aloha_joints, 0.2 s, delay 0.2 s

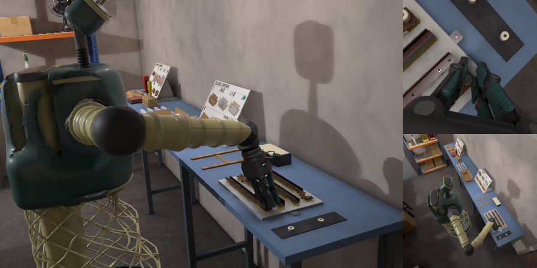R joints 134 75 36 125 71 76 97, 618 -479 50, 25 -26 -93, -73 -68 -1, 18. Torso joints 555. Base. Camera 272 -1576 619, 13 95 -28, 99 -15 -7
[2.338, 1.301, 0.621, 2.176, 1.232, 1.324, 1.699, 0.16, 0.555, 0.000, 0.000, 0.000]

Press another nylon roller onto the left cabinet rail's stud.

[2.341, 1.304, 0.621, 2.178, 1.233, 1.325, 1.698, 0.29, 0.555, 0.000, 0.000, 0.000]
